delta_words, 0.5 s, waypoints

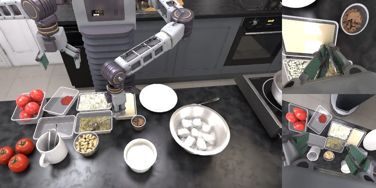R -305 468 587, 0 100 0, 99 0 10, 112. L -98 701 541, 1 100 -2, 46 -2 -89, 11. Camera 761, 0 73 68, 100 -1 0

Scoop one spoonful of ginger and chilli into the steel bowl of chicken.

R right 0 open 1 L left 8 up 12 near 1 tipnear 11 cw 7 tipright 10 close 11
